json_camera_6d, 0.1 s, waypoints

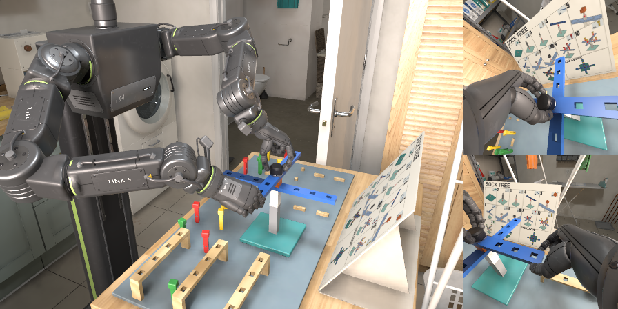R 45 105 806, 31 45 84, 88 19 -43, 14, tips 12 20 104, 13 56 105, 6 38 52, -9 36 47, -18 35 42. L 111 29 912, 2 91 42, -99 7 -11, 32, tips 12 -17 104, 20 -62 105, 5 -62 106, -8 -34 55, -18 -33 50. Base. Camera 1476, -2 -90 -43
{"right": {"position": [0.045, 0.105, 0.806], "rotation": [0.347, -0.876, 0.336, 0.884, 0.185, -0.429], "gripper": 0.014, "thumb": [0.012, 0.020, 0.104], "index": [0.013, 0.056, 0.105], "middle": [0.006, 0.038, 0.052], "ring": [-0.009, 0.036, 0.047], "little": [-0.018, 0.035, 0.042]}, "left": {"position": [0.111, 0.029, 0.912], "rotation": [0.128, 0.416, -0.900, -0.992, 0.071, -0.108], "gripper": 0.032, "thumb": [0.012, -0.017, 0.104], "index": [0.020, -0.062, 0.105], "middle": [0.005, -0.062, 0.106], "ring": [-0.008, -0.034, 0.055], "little": [-0.018, -0.033, 0.050]}, "base": [0.000, 0.000, 0.000]}

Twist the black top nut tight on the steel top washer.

{"right": {"position": [0.044, 0.105, 0.806], "rotation": [0.351, -0.871, 0.343, 0.881, 0.183, -0.437], "gripper": 0.000, "thumb": [0.014, 0.034, 0.101], "index": [0.015, 0.043, 0.101], "middle": [0.006, 0.038, 0.053], "ring": [-0.008, 0.035, 0.047], "little": [-0.018, 0.034, 0.043]}, "left": {"position": [0.111, 0.030, 0.913], "rotation": [0.127, 0.417, -0.900, -0.992, 0.071, -0.108], "gripper": 0.024, "thumb": [0.012, -0.022, 0.104], "index": [0.020, -0.057, 0.105], "middle": [0.005, -0.056, 0.106], "ring": [-0.008, -0.034, 0.055], "little": [-0.018, -0.033, 0.049]}, "base": [0.000, 0.000, -0.001]}
